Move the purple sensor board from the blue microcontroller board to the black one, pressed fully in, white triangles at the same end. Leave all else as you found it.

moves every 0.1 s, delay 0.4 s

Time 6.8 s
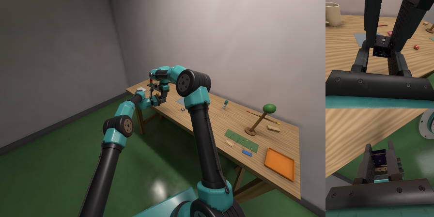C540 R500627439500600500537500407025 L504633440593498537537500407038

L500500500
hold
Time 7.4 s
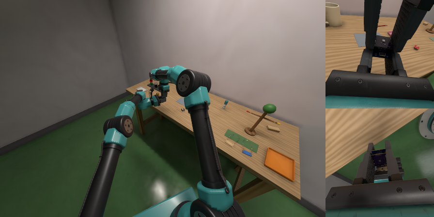C540 R501627439500600500537500407025 L504633440593498537537500407025

R500497500
R500495500
R500493500
R500491500
R500489500
R500488500
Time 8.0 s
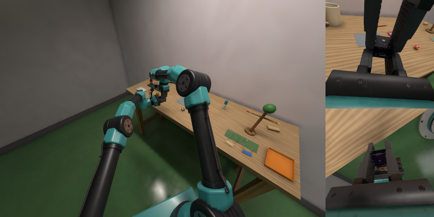C540 R500626439500600500537500407025 L504632440593498537537500407025

R500488500
R500493499
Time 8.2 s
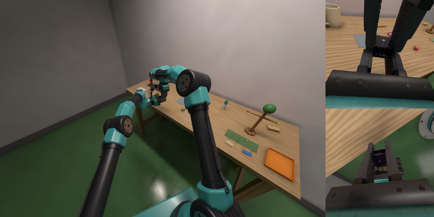C540 R500626439500600500537500407025 L504632440593498537537500407025

hold
R500499500
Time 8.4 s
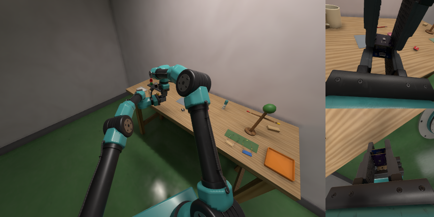C540 R500623439500600500537500407025 L504633440593498537537500407025

hold
hold
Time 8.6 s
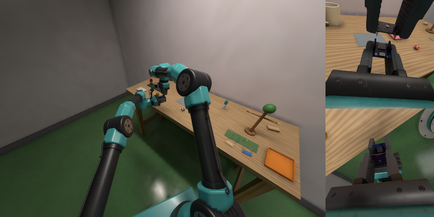C540 R500621439500600500537500407025 L504633440593498537537500407025

R505501502
R511501504
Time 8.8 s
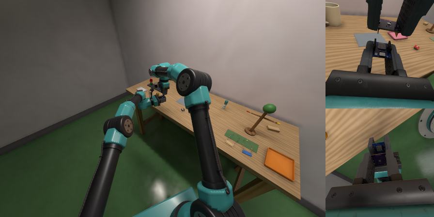C540 R500621439500600500537500407025 L504633440593498537537500407025

R520502505500498500500
R527504505500495500500
R532508504500489500500
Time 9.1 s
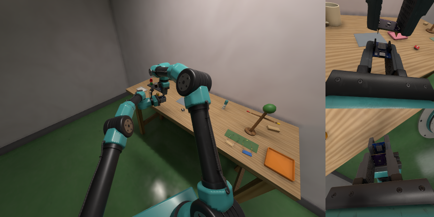C540 R500621439500600500537500407025 L504633440593498537537500407025

R533510502500482500500
R532513500500476500500
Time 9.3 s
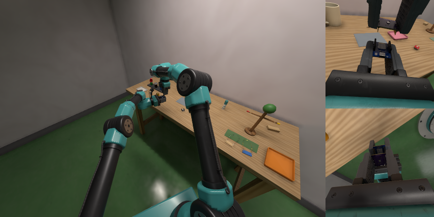C540 R504621440500600500537500407025 L504633440593498537537500407025

R531515498500472500500
R531517497500471500500
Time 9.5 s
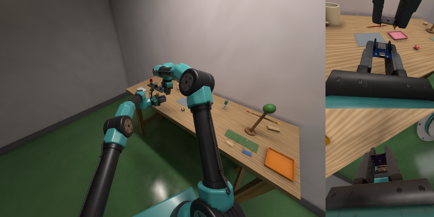C540 R509622441500600500540500408025 L504633440593498537537500407025

R529519496500471500500
R527522495500470500500
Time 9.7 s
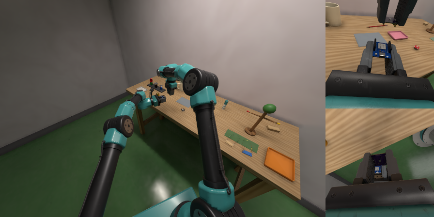C540 R518625441500600500556500417025 L504633440593498537537500407025

R525523494500470500500
R524526495500470500500
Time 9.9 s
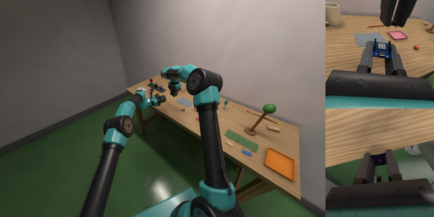C540 R524628441500600500573500432025 L504633440593498537537500407025

R521528495500471500500
R517529495500474500500
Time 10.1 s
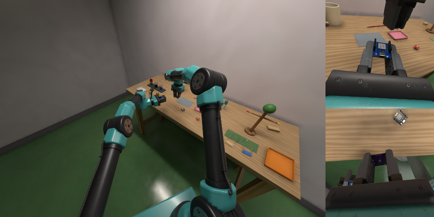C540 R531633440500600499586500450025 L504633440593498537537500407025

R513530496500477500500
R509528497500485500500
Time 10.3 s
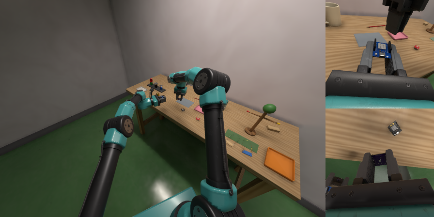C540 R536638439500600499596500471025 L504633440593498537537500407025

R505524498500493500500
R502517499500497500500
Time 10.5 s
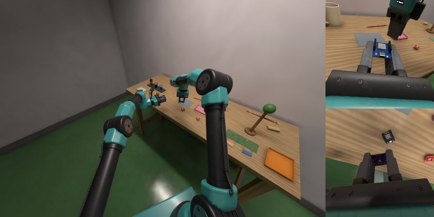C540 R541645438500600499600500492025 L504633440593498537537500407025

R501510500
hold
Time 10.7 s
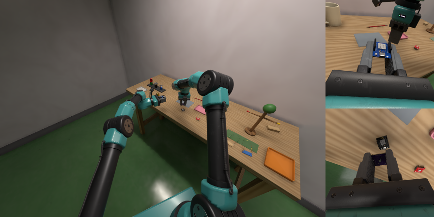C540 R543651437500600499600500508025 L504633440593498537537500407025

hold
R500500500
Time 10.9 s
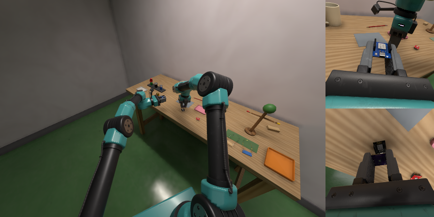C540 R544656437500600499599500512025 L504633440593498537537500407025

hold
hold
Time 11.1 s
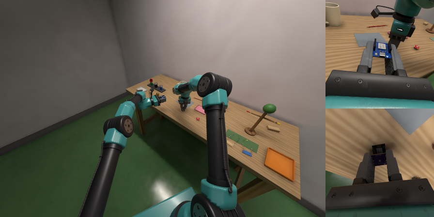C540 R544657437500600499599500512025 L504633440593498537537500407025

R499502501
R499503501
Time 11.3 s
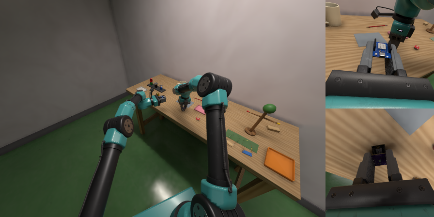C540 R544658437500600499599500512025 L504633440593498537537500407025

R500503501
R500503500
R500503500
R500502500
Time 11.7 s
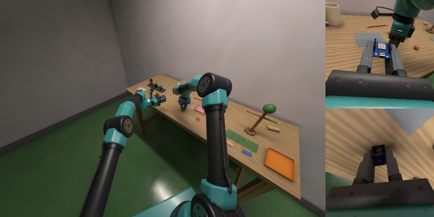C540 R544658437500600499599500512025 L504633440593498537537500407025

R500502500
hold
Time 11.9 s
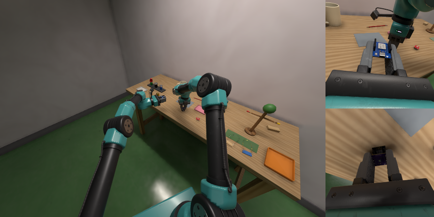C540 R544659437500600499599500512025 L504633440593498537537500407025

hold
R500504500
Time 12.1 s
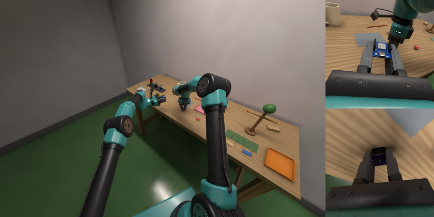C540 R544659437500600499599500512025 L504633440593498537537500407025

R500507500
R500510500
R500513500
R500514500
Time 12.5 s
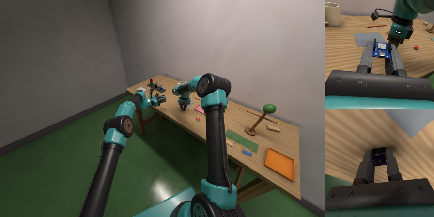C540 R544660437500600499599500512025 L504633440593498537537500407025

R500515500
hold
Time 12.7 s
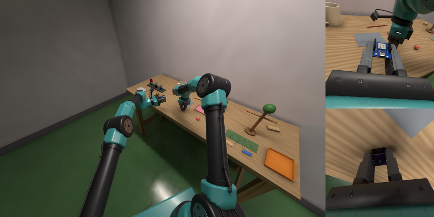C540 R544660437500600499599500512025 L504633440593498537537500407025

hold
R500509500
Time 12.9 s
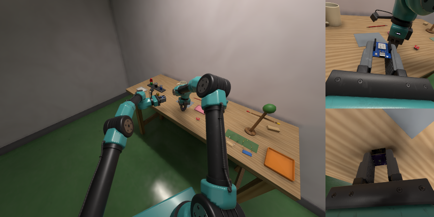C540 R544661437500600499599500512025 L504633441593498537537500407025

R500504500
R500500500
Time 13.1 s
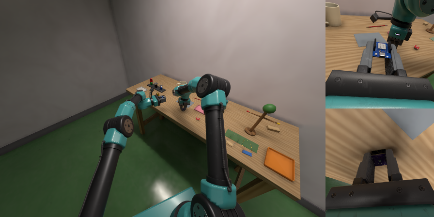C540 R544661437500600499599500512025 L504633440593498537537500407025

R500497500
R500496500
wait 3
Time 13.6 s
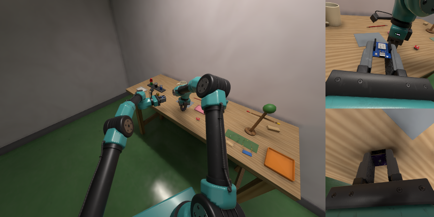C540 R544661437500600499599500512025 L504633440593498537537500407025

R500502500
R500505500500499500519
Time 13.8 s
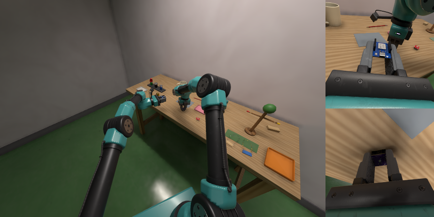C540 R544660437500600499599500512025 L504633440593498537537500407025

hold
hold
hold
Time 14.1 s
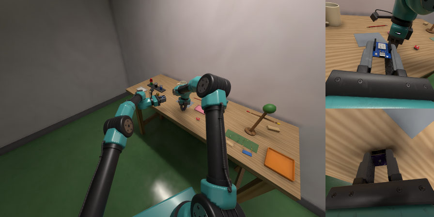C540 R544660437500600499599500512025 L504633440593498537537500407025

hold
hold
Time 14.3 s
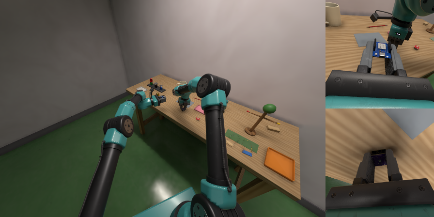C540 R544661437500600499599500513029 L504633440593498537537500407025

R500495500
R499488500500501500500
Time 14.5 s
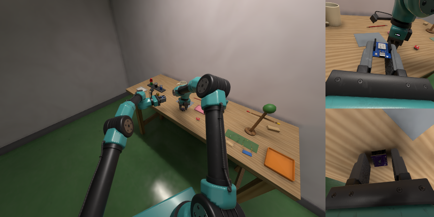C540 R544661437500600499599500513044 L504633440593498537537500407025

R496478501500505500500
R492471502500510500500
R488467502500518500500
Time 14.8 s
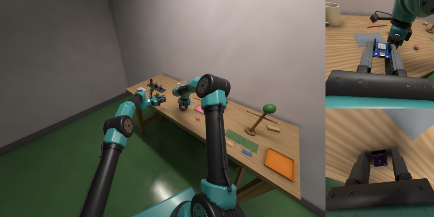C540 R544661437500600499599500513044 L504633440593498537537500407025

R484468502500527500500
R480470503500531499500
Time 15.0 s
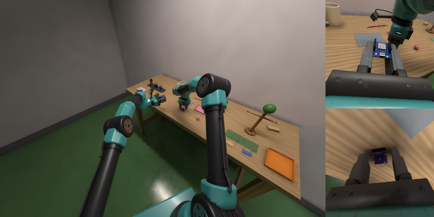C540 R544658437500600499599500511044 L504633440593498537537500407025

R477471504500533499500
R474473503500534500500
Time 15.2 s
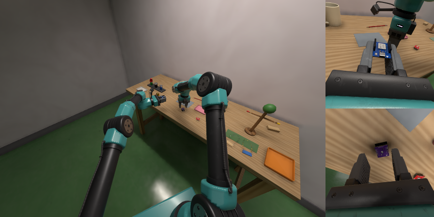C540 R542653438500600499600500505044 L504633440593498537537500407025

R472475502500534500500
R470478502500534500500
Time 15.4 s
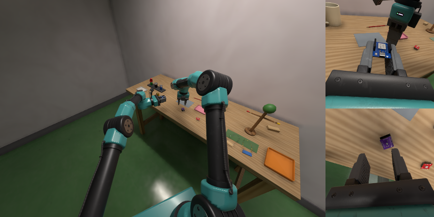C540 R538644438500600500598500479044 L504633440593498537537500407025

R469481502501533500500
R466484501501530499500
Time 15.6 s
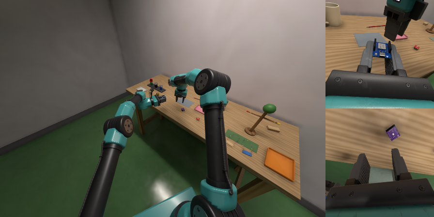C540 R534639439501600500592499461044 L504633440593498537537500407025

R466487501500525500500
R465492500500516500500
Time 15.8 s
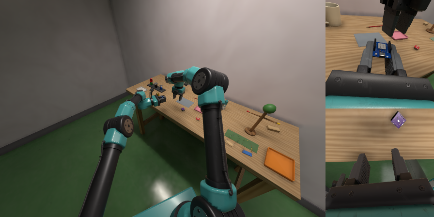C540 R526632439501600500575499434044 L504633440593498537537500407025

R468496499500507500500
R473502499
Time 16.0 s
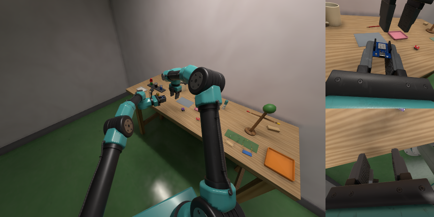C540 R519628440501600501556500417044 L504633440593498537537500407025

R482507499500501500500
R489508499
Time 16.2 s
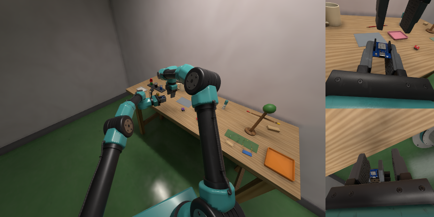C540 R513626440501600500544500410044 L504633440593498537537500407025

R495506499
R499504500
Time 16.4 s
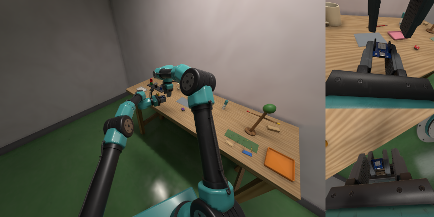C540 R504625439501600500538500408044 L504633440593498537537500407025

hold
hold
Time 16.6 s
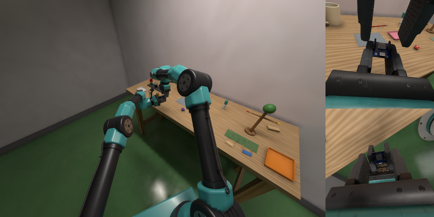C540 R502626439501600500538500407044 L504633440593498537537500407025

hold
R500500500500500500460
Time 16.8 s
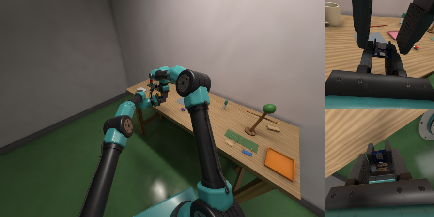C540 R500628439501600501537500407044 L504633440593498537537500407025

R500500500500500500460
R500500500500500500460
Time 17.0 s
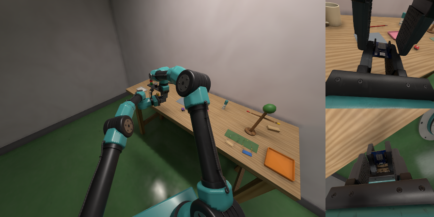C540 R500628439501600500538500407044 L504633440593498537537500407025

R500500500500500500466
hold
hold
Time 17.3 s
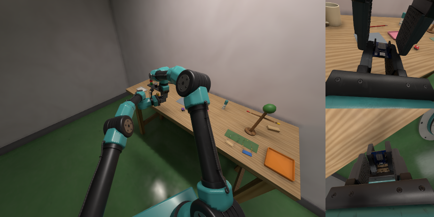C540 R500628439501600500538500407038 L504633440593498537537500407025

L500500500500500500519
hold
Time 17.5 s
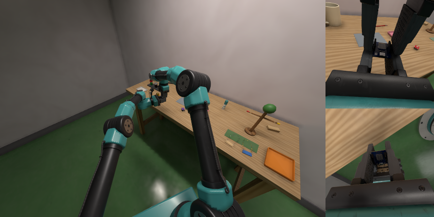C540 R500628439501600501538500407025 L504633440593498537537500407025

hold
hold
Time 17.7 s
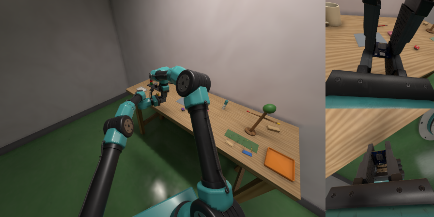C540 R500628439501600501538500407025 L504633440593498537537500407025

hold
hold
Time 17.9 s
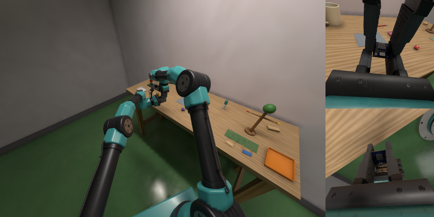C540 R500628439501600501538500407025 L504633440593498537537500407037

hold
hold
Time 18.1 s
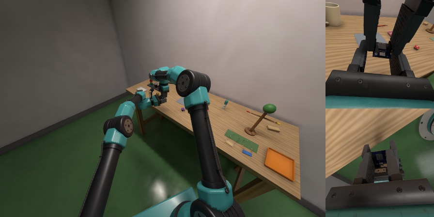C540 R500628439501600500538500407025 L504633440593498537537500407044

R503496501
R508492502
R518490503500501500500
R526491503500504500500
R530501499500512500500
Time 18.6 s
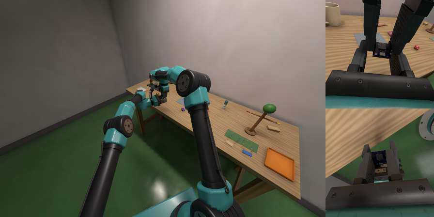C540 R501628439501600500538500407025 L504633440593498537537500407044

R530515495500519500500
R528524491500524500500
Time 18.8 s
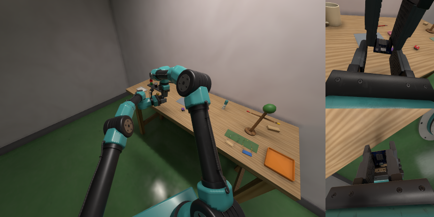C540 R503626439501600501537500407025 L504633440593498537537500407044

R524526489500527500500
R519528488500528500500
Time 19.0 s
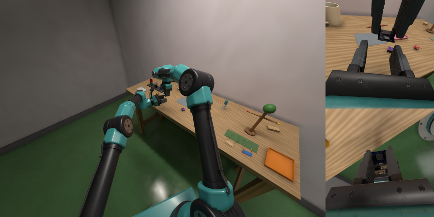C540 R509624440501600501533500406025 L504633440593498537537500407044

R517531487500528500500
R515532487500528501500
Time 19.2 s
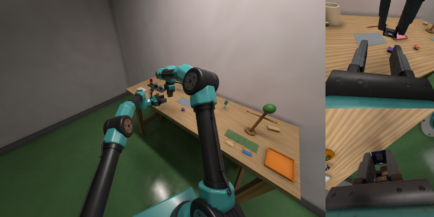C540 R516629439501600500516500401025 L504633440593498537537500407044

R513533488500528501500
R509532490500525500500
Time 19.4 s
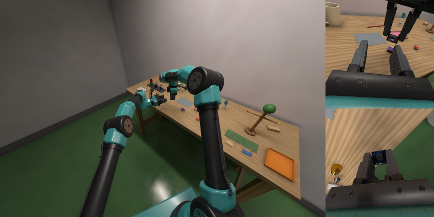C540 R520633437501600500501500400025 L504633440593498537537500407044

R507532491500521500500
R504526495500513500500
